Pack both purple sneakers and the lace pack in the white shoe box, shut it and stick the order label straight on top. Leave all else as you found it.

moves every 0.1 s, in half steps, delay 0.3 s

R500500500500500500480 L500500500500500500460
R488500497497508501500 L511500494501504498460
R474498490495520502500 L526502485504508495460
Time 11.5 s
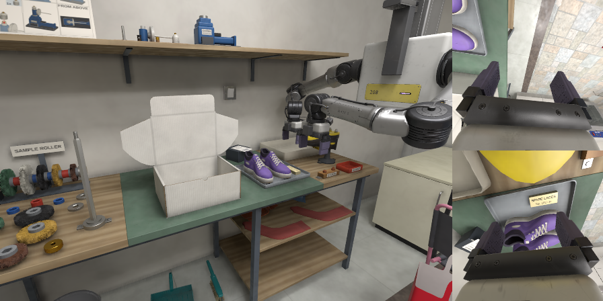C517 R591584554500600500545500411094e614522631 L586569466500600500545500411094e636531402

R455496484492532503500 L546504470507514494500
R437496479490544507500 L565506461509518491460
R430496475488552508500 L578508454510522487462
R426496476486554507500 L583508452510524487500
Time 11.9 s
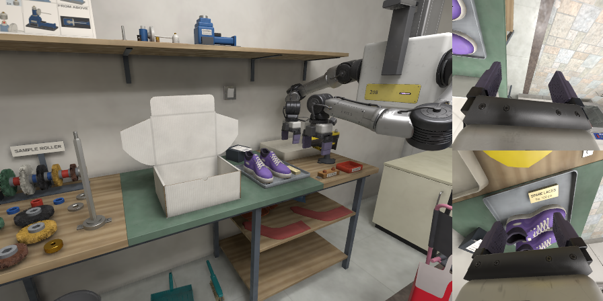C517 R587583553499600498536498407080e614523631 L590569463502600502541501409083e638531399

R426496476488552508500 L586506451510526487500
R425496477488552508500 L586506449513526486500
R425496477488552508500 L586508449513526486500
R425494477488552508500 L586508451510526487500
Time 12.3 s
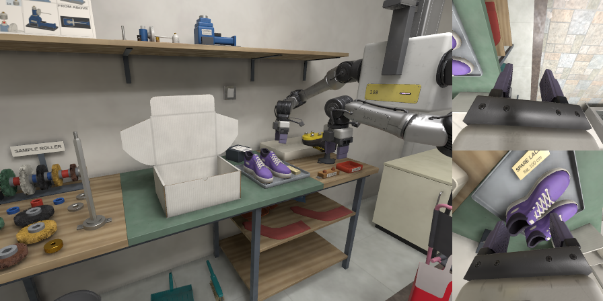C517 R571583548492599490499490401074e613533626 L607570453511599508526505404047e650534387

R425494477488552508500 L582508453510524487500
R427496478488552508500 L578506454510522487500
R438496481490544509500 L564504460509520489500
R454496486493534506500 L545502472506514492500
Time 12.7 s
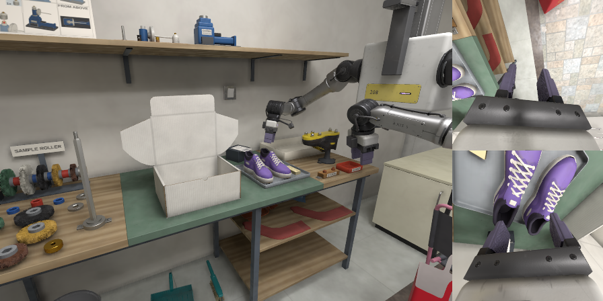C517 R555581543482597486461480410074e610544617 L625572443522597513507512401040e665534375

R470498493496520505500 L526502485504508495500
R487498499497508503500
hold
R502500501
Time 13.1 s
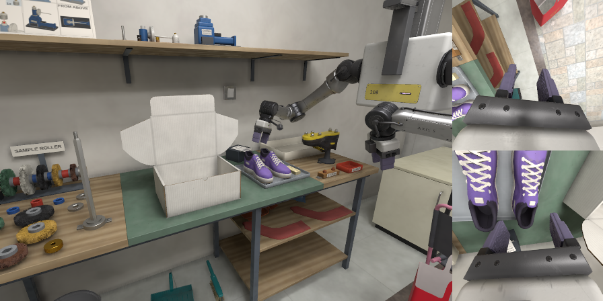C517 R543581540474596486437472427074e607551608 L637573435531594516496518402040e678532368

hold
Le496492498
R500502500 L500496500
Re502496496 L500490500e498488499
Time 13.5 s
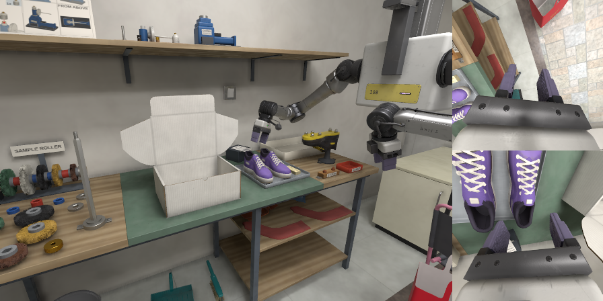C517 R542581540473595486436471429074e607552607 L638573435531594516495519402040e679532368

Re503490497 L500486500e500486500
Re503486497 L500482500e500482500
Re506486496 L500480500e500480500
Re506482496 L500476500e500474500
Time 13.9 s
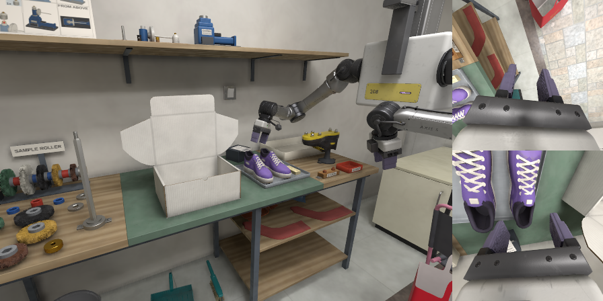C517 R542581540473595486436471428074e607552607 L638571435531594516495518402040e679531367

Re506478496 L500472500e500470500
R500502500e507478494 L500468500e500468500
Re510476493 L500466500e499466502
Re510474493 L500464500e499464502
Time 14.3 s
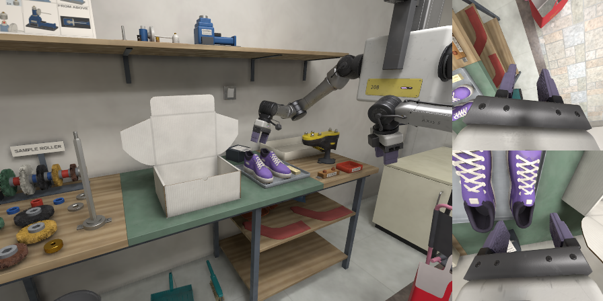C517 R542581540473595486436471428074e608548606 L638566435531594516495518402040e679526367

Re508472492 L500462500e500460500
Re508472492 L500458500e500460500
Re509472491 L500456500e500460500
Re509472491 L500456500e498458499
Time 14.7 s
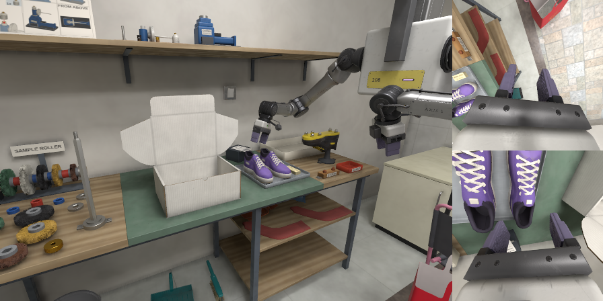C517 R542581540473595486436471428074e610543605 L638559435531594516495518402040e679518367

Re509472491 L500456500e498458499
Re507472490 L500456500e498458499
Re508472488 L500456500e498458499
Re508472488 L500458500e500458500
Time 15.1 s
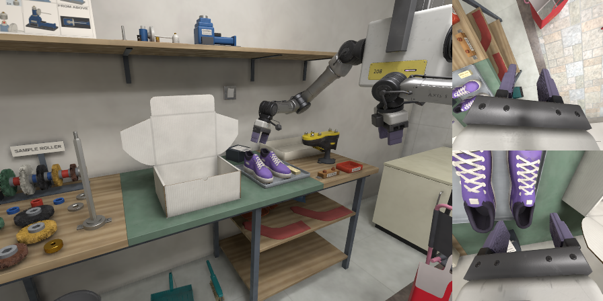C517 R542581540473595486436471428074e612537604 L638549435531594516495518402040e679509367

Re506470487 L500458500e500460500
R500500500e506470487 L500458500e500460500
Re506470487 L500460500e500460500
Re504470486 L500462500e500460500
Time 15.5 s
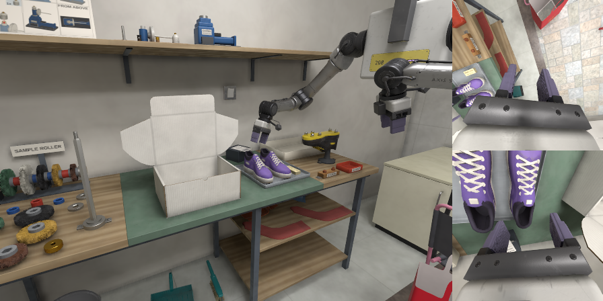C517 R542581540473595486436471428074e614531601 L638540435531594516495518402040e679500367

Re504470486 L500466500e500462500
Re504470486 L500468500e502462501
R500498500e504474486 L500472500e502468501
Re503480488 L500476500e500474500
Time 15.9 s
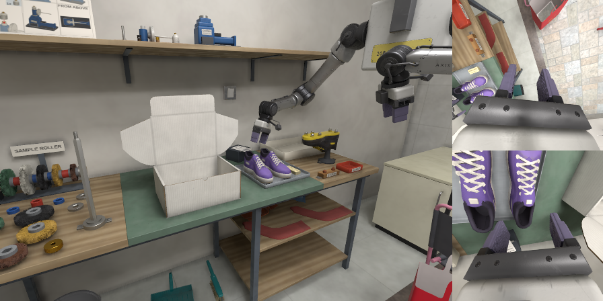C517 R542581540473595486436471428074e615524599 L638531435531594516495518402040e679491367

Re501484492 L500478500e500478500
L500480500e498480499
L500486500e498484499
R500498500 L500490500e500492500
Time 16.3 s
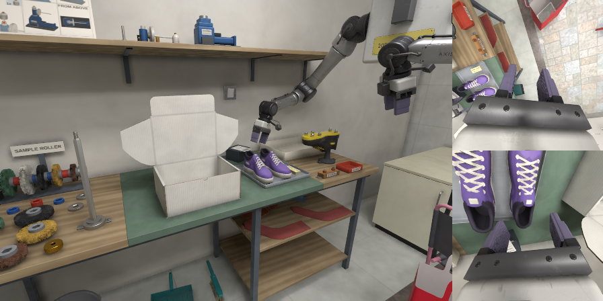C517 R542581540473595486436471428074e616519596 L638525435531594516495518402040e679484367

hold
hold
hold
B501500498
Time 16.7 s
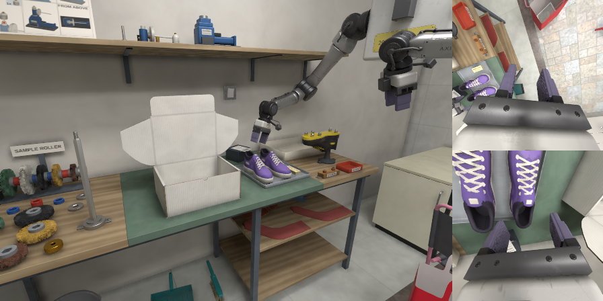C517 R542581540473595486436471428074e616517595 L638522435531594516495518402040e679481367

B505500494
B510500488
B515500482
B519500476
B524501470
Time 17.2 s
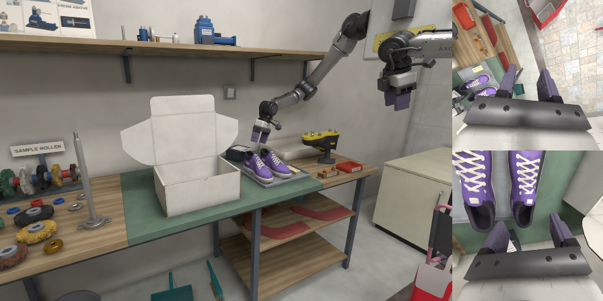C517 R542581541473595486436471429074e616517595 L637522435532594516495518402040e677481367

B530502465
B535502459
B539504454
B543506450
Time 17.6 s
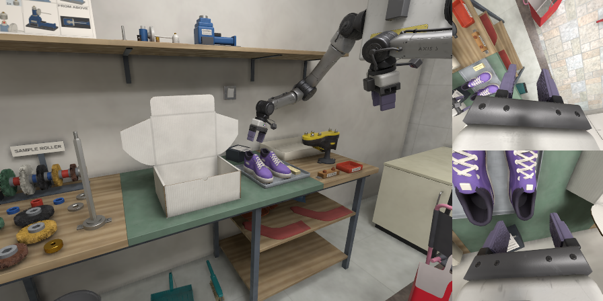C517 R538581547472595488431471433074e616517597 L625522435533594514488519402040e661481365

B548508446
B553511442
B556515438
B559518435
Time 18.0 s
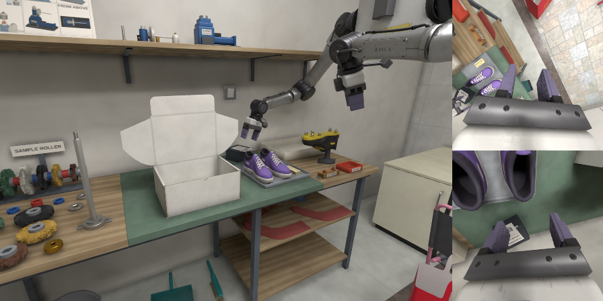C517 R530581559470595492423471443074e614516598 L602522436534594509475518405040e628481362

B562522432
B563526430
B564530428
B564535427
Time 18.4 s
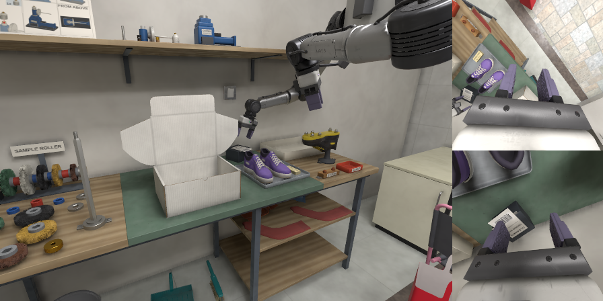C517 R522581572469595497414471459074e612517594 L570522438535594503458518411040e582481360

B563540426
B560543426
R500500500501500498500 B557545426
B554547426
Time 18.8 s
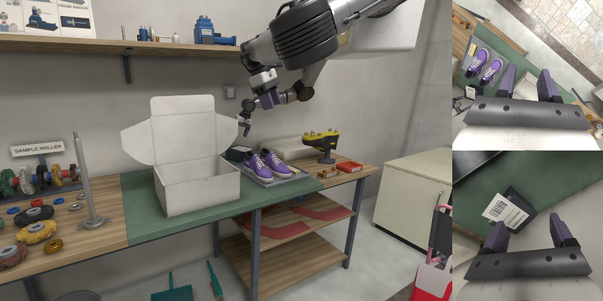C517 R517581583470595504407471478074e610516585 L535522442535594495439519423040e529481363

B550549428
B546551430
B541551432
B536550434
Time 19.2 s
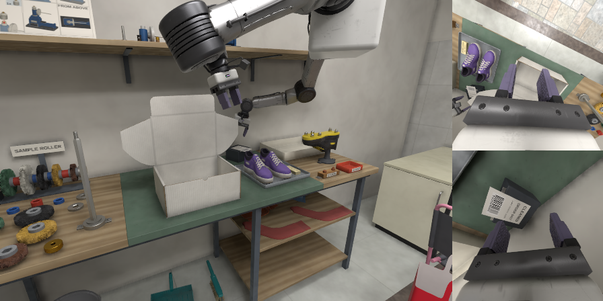C517 R517581589472595511404472500074e607516570 L503522447533594487424519438040e480481371

B531548437
B526545441
B522543445
B519540450
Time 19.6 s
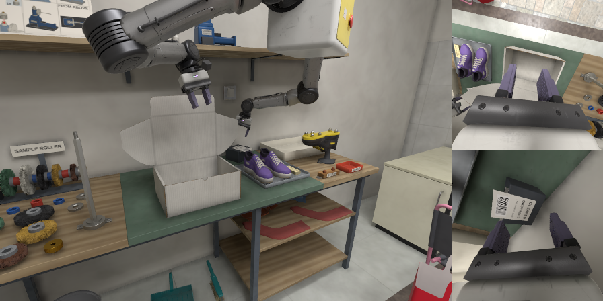C517 R520581588475595516406472519074e605516551 L477522452530594481413518455040e439481383

B515536454
B512532459
B509527464
B507523470
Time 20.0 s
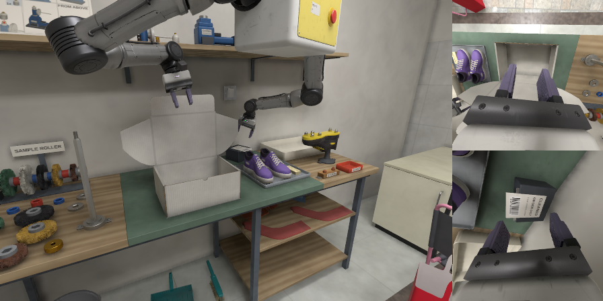C517 R526581583478595520411472535074e604516533 L461522457526594476406518471040e412481395

B505518475
B503514481
B502510487
B502505494
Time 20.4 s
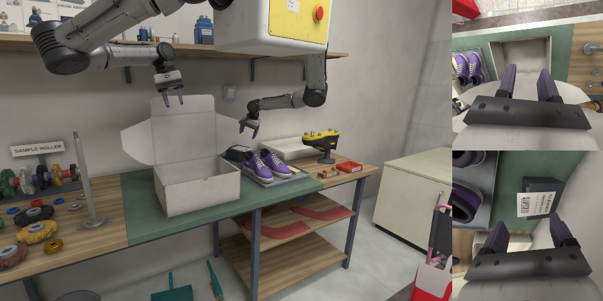C517 R532581579480595523415472545074e603516520 L453522460523594473404518481040e397481405

hold
hold
hold
hold
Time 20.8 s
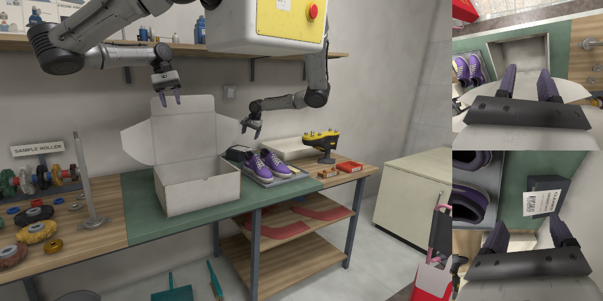C517 R534581577481595524417472548074e603516515 L450522462522594472403518485040e392481408

hold
hold
R504502482501492498500 L478504495502512501500
R506506461502482495500 L452510490505526502500
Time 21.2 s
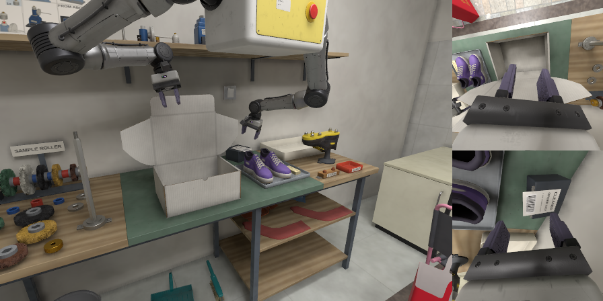C517 R534581577481595524417472548074e603516515 L450522462522594472403518485040e392481408

R513512436504470491500 L428516485507538503500
R515514421506462487500 L411522484509548504500
R518514411507456485500 L403524487508554506500
R517516407507454485500 L400524493510556507500
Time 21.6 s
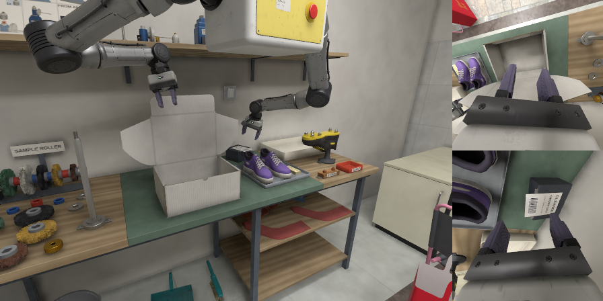C517 R535581573482596523414473543074e605516514 L445523461519594472402518495040e391480406

R518516405507454485500 L403526501510558507500
R518516405507456485500 L405528506511558505500
R520514406506456487500e533484486 L408528516511556505500
R519516408506454487500e529486489 L409526523510556507500
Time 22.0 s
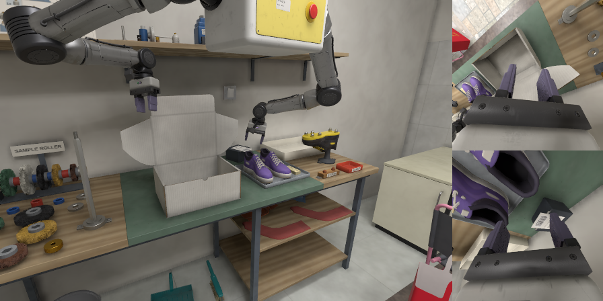C517 R538584555484596523403481512074e615514509 L425528458505597474407514533040e389474397

R519516414506456487500e522492486 L415524532510556507500
R517518422506462487500e515496485 L421520535511552505500
R513514440504470491500 L438514531507540503500
R509512460502480495500 L457508527505528504500
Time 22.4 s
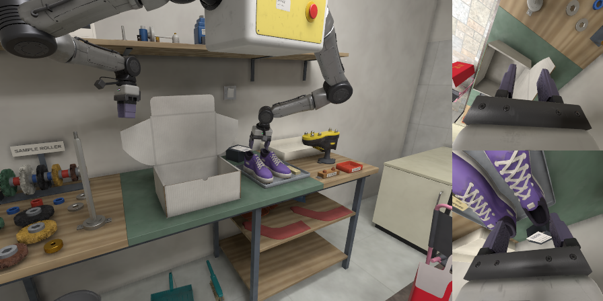C517 R542587534486596522403491477074e622511505 L405534461492598482428507569040e388471392

R504506482502490496500 L480504520504516502500
hold
R500500500 L499498502502500501500
L502498501
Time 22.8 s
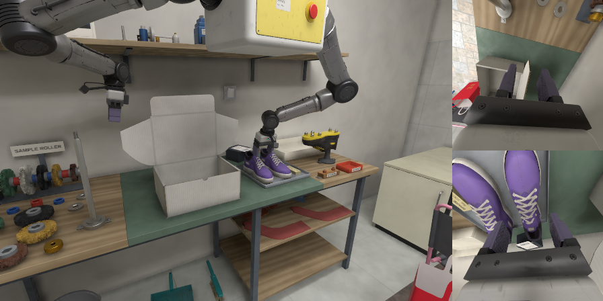C517 R545590521488597523410499456074e624510503 L391538468485599491453501588040e387470394

hold
hold
R500500500
hold
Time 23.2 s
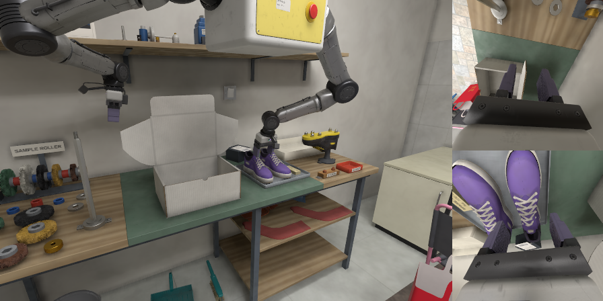C517 R545591520488597523411500454074e624511502 L390538469485599492455500589040e387470394

R499504502
R495522511
R490542522
R484554530500502500500
R485560535
R485560533500502500500
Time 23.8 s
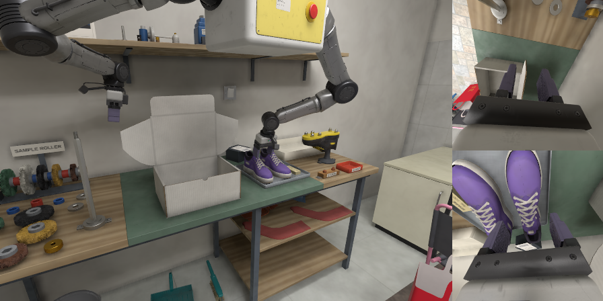C517 R545593521488597523411500454074e623512502 L391538469485599492455500589040e387470394

R487556529
R490546522
R494532513
R498516504
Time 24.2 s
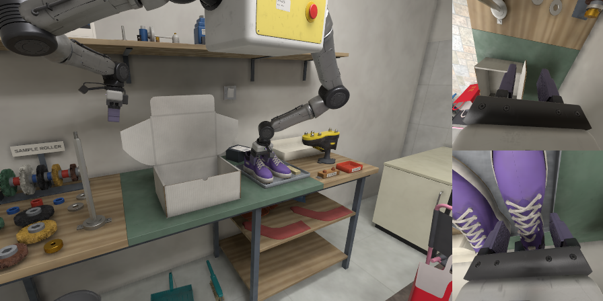C517 R542605528489597523410500456074e615517502 L391538469485599492455500589040e387470394

R500506500
hold
R500498500500500500460
R500500500500500500460
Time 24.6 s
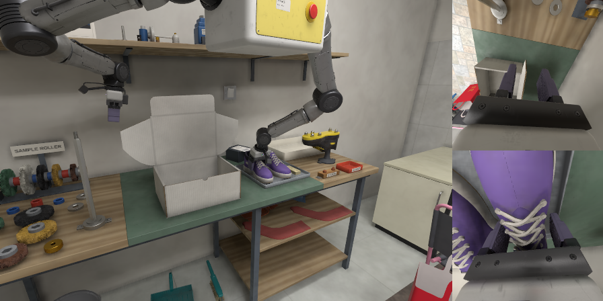C517 R541613531489597523410500456074e609520502 L391538469485599492455500589040e387470394

R500500500500500500460
R500500500
R500500500500500500460
R500500500500500500460
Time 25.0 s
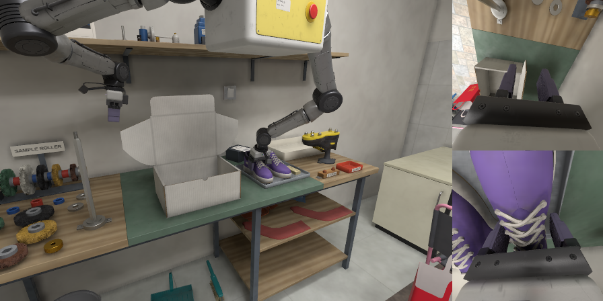C517 R541613531489597523410500456074e609521502 L391538469485599492455500589040e387470394

R500500500500500500490
R500500500500500500490
R500500500500500500490
R500500500500500500490
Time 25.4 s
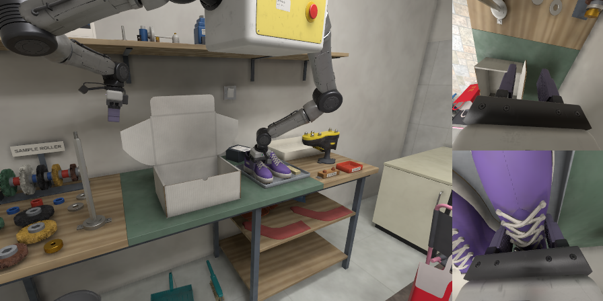C517 R541613531489597523410500456055e609521502 L391538469485599492455500589040e387470394

R500500500500500500490
R500500500500500500490
hold
hold
hold
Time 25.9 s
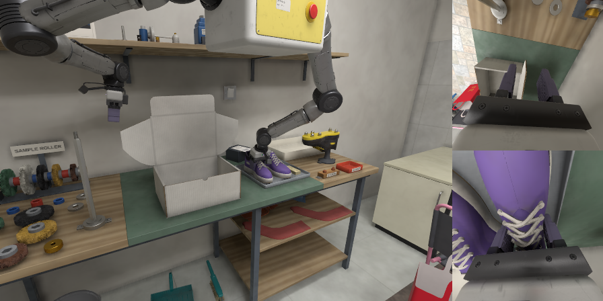C517 R541613531489597523410500456052e609521502 L391538469485599492455500589040e387470394

hold
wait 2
R500474500
R500444496
R502424477500492500500e543468517
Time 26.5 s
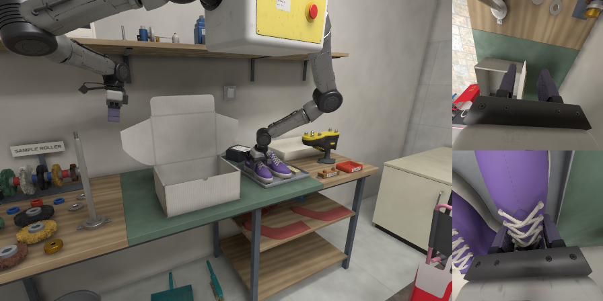C517 R541613531489597523410500456050e609521502 L391538469485599492455500589040e387470394

R501416448500480500500
R494428414500464500500
R485444392500454500500
R463442396500448500500
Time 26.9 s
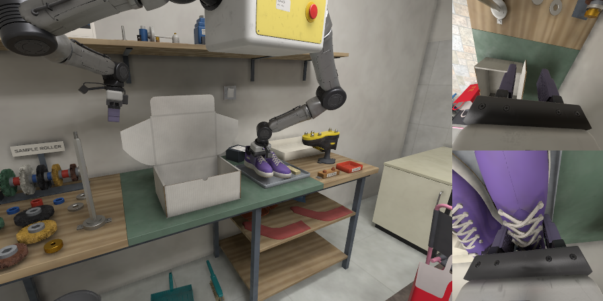C517 R541603529488597523411500454050e615517503 L390538469485599492455500589040e387470394

R443430416500446500500
R421424441500448500500
R406428456500450500500
R390444462499448502500e411532533
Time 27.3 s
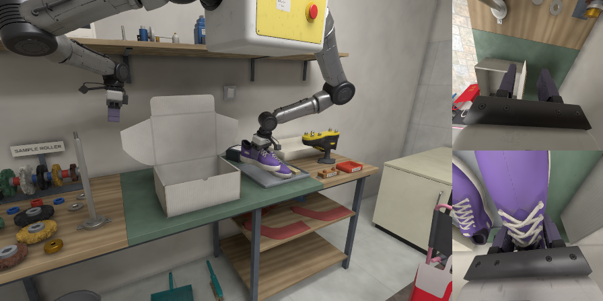C517 R537589508482597518430500428050e621513503 L391538468485599492455500589040e387470394

R383462463499446502500
R379480461500446500500
R378492459500446500500
R378500459500446500500
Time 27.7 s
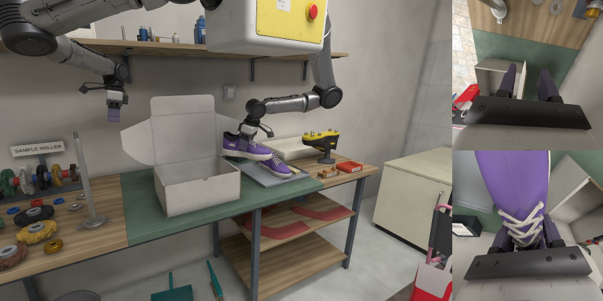C517 R518574497476597510463500407050e608518509 L391538468485599492455500589040e387470394

R379504461500446500500
R382508460500448500500
R389510464499450502500
R414508472499460502500
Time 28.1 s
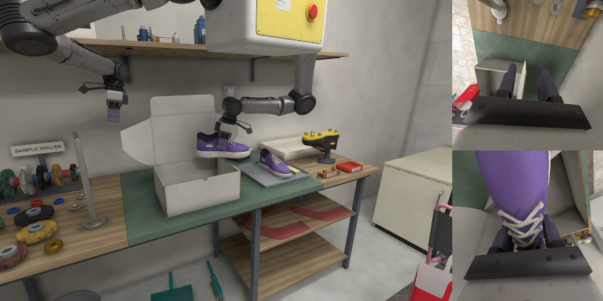C517 R491572488474597499504500400050e581525512 L391538469485599492455500589040e387470394

R443506481500474500500
R474504490500488500500
hold
hold
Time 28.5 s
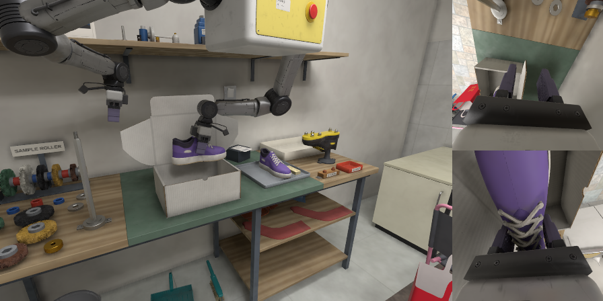C517 R468574481476597490539500408050e556525512 L390538468485599492455500589040e387470394

R500498500500500500500
hold
hold
hold
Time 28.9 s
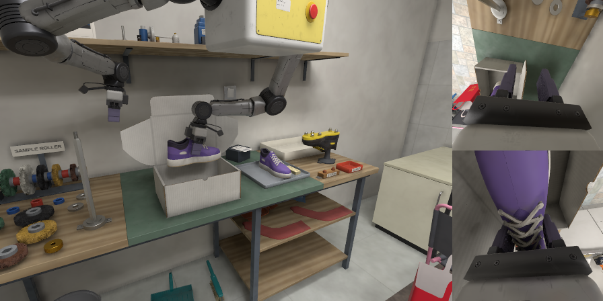C517 R464575479477597489544500410050e552524511 L391538469485599492455500589040e387470394

R498524505
R495550511
R493568515
R492576518
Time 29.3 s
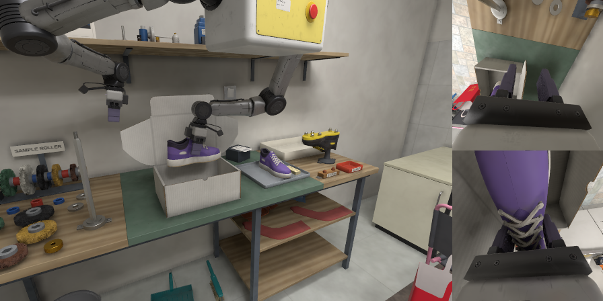C517 R464575479477597489545500410050e552524511 L391538469485599492455500589040e387470394

R492582518
R493580516
R494574513
R497568507
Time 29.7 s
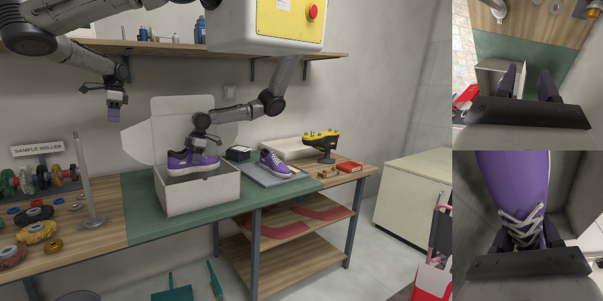C517 R463589482477597488545500411050e550525508 L391538469485599492455500589040e387470394

R501554503
R500538500
R500526500
R500522500500500500512
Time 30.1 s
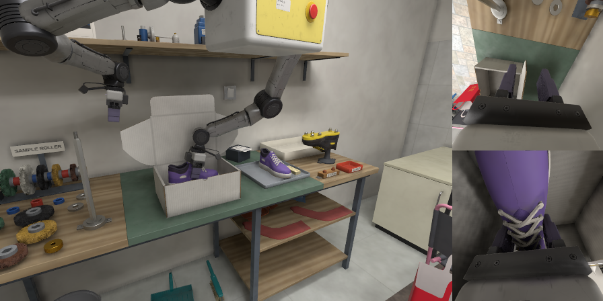C517 R461606485477597488545500410050e545527503 L391538469485599492455500589040e387470394

R500514500
hold
hold
hold
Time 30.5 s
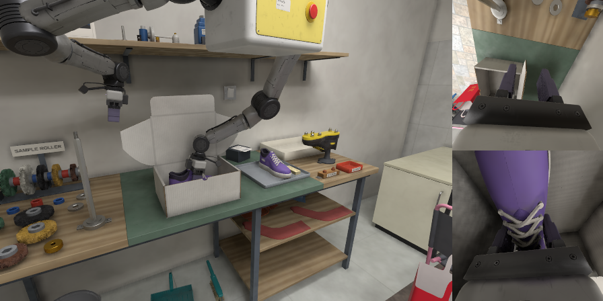C517 R462613485477597488545500410050e542527499 L391538469485599492455500589040e387470394

hold
R502472501e511496520
R502440501
R503408503500502500500
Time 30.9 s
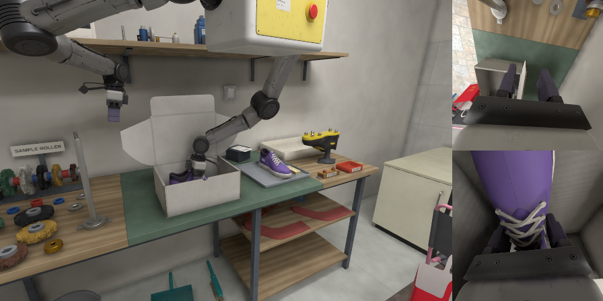C517 R461613485477597488545500410062e542527499 L391538469485599492455500589040e387470394

R513392499498506499500
R553406504498522499500
R596436515500540500511
R623462524500552500500 L503502499
